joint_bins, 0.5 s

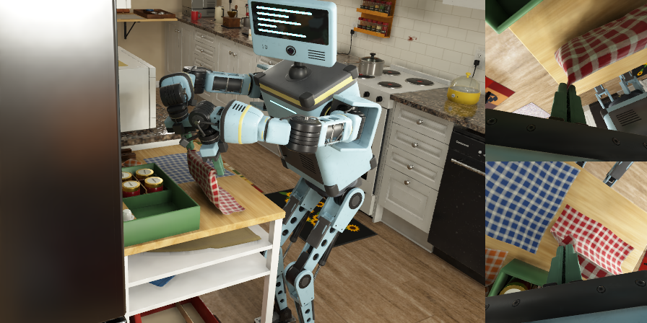R joints 123 13 -91 70 -66 104 17, 510 -60 168, -34 0 -94, -62 75 23, 2. L joints 124 29 -93 78 113 -106 9, 512 173 167, -34 0 -94, -65 -73 23, 2. Torso joints 425. Base. Camera 1272 1507 848, -49 -78 -39, -86 51 6

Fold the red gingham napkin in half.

123 116 122 96 118 125 105 0 123 115 124 98 117 132 108 0 128 128 128 128
